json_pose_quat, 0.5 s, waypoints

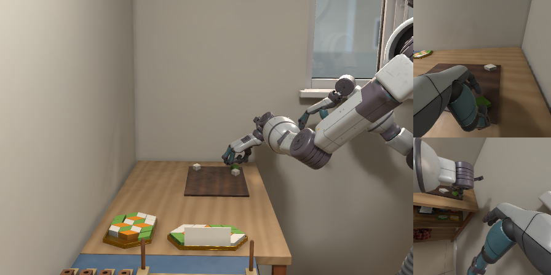R 528 -315 1004, 0 -1 -100, 100 0 0, 119, tips 21 -14 152, 30 130 154, 6 130 155. L 820 -95 853, 34 -18 -93, -45 -89 1, 19, tips 24 -31 134, 26 -86 136, 8 -54 93. Base. Camera -196 1636 1384, 55 -81 -20, -83 -56 1
{"right": {"position": [0.528, -0.315, 1.004], "rotation": [0.002, 0.706, 0.708, -0.002], "gripper": 0.119, "thumb": [0.021, -0.014, 0.152], "index": [0.030, 0.130, 0.154], "middle": [0.006, 0.130, 0.155]}, "left": {"position": [0.820, -0.095, 0.853], "rotation": [0.048, 0.955, -0.225, 0.187], "gripper": 0.019, "thumb": [0.024, -0.031, 0.134], "index": [0.026, -0.086, 0.136], "middle": [0.008, -0.054, 0.093]}, "base": [0.000, 0.000, 0.000]}

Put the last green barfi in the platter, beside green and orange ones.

{"right": {"position": [0.528, -0.315, 1.003]}, "left": {"position": [0.820, -0.093, 0.842], "gripper": 0.010, "thumb": [0.024, -0.035, 0.133], "index": [0.027, -0.078, 0.136], "middle": [0.008, -0.054, 0.092]}}
